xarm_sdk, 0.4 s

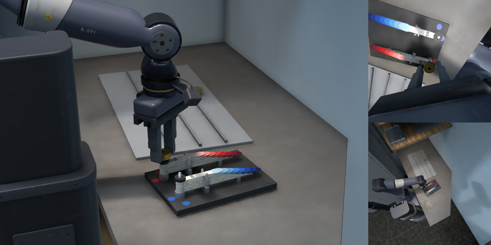R 24 -243 856, 0 0 -100, -65 76 0, 35. Base. Camera -954 25 1402, 86 -27 -43, -31 -95 -1
arm.set_servo_cartesian([24.1, -243.1, 856.4, -179.9, -0.1, -139.7])
arm.set_gripper_position(274)
base.move(0.0, 0.0, 0.0)

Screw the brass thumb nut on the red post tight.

arm.set_servo_cartesian([24.3, -243.7, 857.0, -180.3, -0.2, -89.6])
base.move(0.1, 0.0, 0.0)
